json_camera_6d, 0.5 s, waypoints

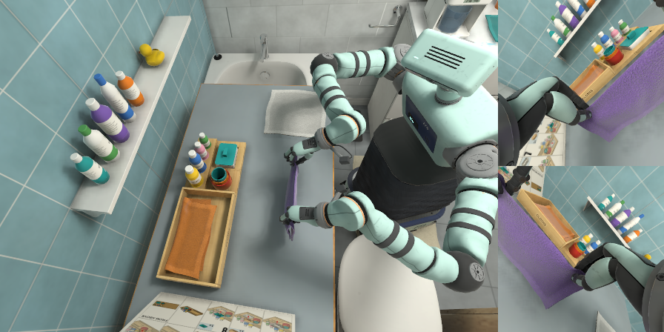R 149 -11 850, -14 50 85, -99 -4 -14, 3, tips 13 34 103, 17 47 105, 3 51 104. L 120 156 760, -15 46 88, 98 17 8, 3, tips 12 -29 104, 14 -42 105, 4 -46 104. Base. Camera 1693, -11 -49 -86
{"right": {"position": [0.149, -0.011, 0.850], "rotation": [0.041, 0.863, -0.503, -0.989, -0.036, -0.142], "gripper": 0.003, "thumb": [0.013, 0.034, 0.103], "index": [0.017, 0.047, 0.105], "middle": [0.003, 0.051, 0.104]}, "left": {"position": [0.120, 0.156, 0.760], "rotation": [0.117, -0.872, 0.475, 0.981, 0.175, 0.079], "gripper": 0.003, "thumb": [0.012, -0.029, 0.104], "index": [0.014, -0.042, 0.105], "middle": [0.004, -0.046, 0.104]}, "base": [0.000, 0.000, 0.000]}

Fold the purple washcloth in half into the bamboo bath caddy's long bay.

{"right": {"position": [0.144, 0.033, 0.826], "rotation": [0.106, 0.856, -0.507, -0.965, -0.035, -0.261], "gripper": 0.000, "thumb": [0.014, 0.041, 0.099], "index": [0.017, 0.037, 0.101], "middle": [0.003, 0.049, 0.103]}, "left": {"position": [0.115, 0.200, 0.736], "rotation": [0.106, -0.874, 0.475, 0.965, 0.206, 0.164], "gripper": 0.000, "thumb": [0.014, -0.043, 0.099], "index": [0.016, -0.030, 0.100], "middle": [0.004, -0.044, 0.103]}, "base": [0.000, 0.000, 0.000]}
